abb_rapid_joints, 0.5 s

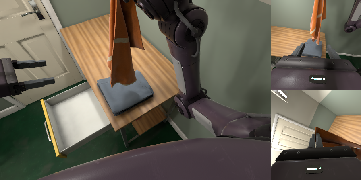R joints 40 8 -18 131 -23 -86 97, 555 -88 1451, 98 14 -14, -4 -56 -83, 3. L joints 31 94 -36 122 -23 35 73, 466 194 1245, 34 -85 -41, -93 -37 0, 80. Torso joints 878. Base. Head -14 57. Camera 123 -15 1575, 52 -14 -84, -25 -97 0
T_ROB_R: MoveAbsJ [40.3,7.6,-17.5,130.8,-22.8,-86.3,96.5], vmax, fine, tool0;
T_ROB_R: g_MoveTo 2.9;
T_ROB_L: MoveAbsJ [31.3,94.3,-35.7,122.2,-23.4,35.1,73.1], vmax, fine, tool0;
T_ROB_L: g_MoveTo 79.7;
Set_torso [877.7];
Set_base [0.0,0.0,0.0];
Set_head [-14.4,57.3];

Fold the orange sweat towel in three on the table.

T_ROB_R: MoveAbsJ [37.5,5.8,-11.9,130.0,-32.4,-78.0,81.2], vmax, fine, tool0;
T_ROB_R: g_MoveTo 2.5;
T_ROB_L: MoveAbsJ [31.3,94.4,-35.7,122.2,-23.4,35.2,73.0], vmax, fine, tool0;
Set_base [0.0,-0.1,0.0];
Set_head [-14.4,57.2];
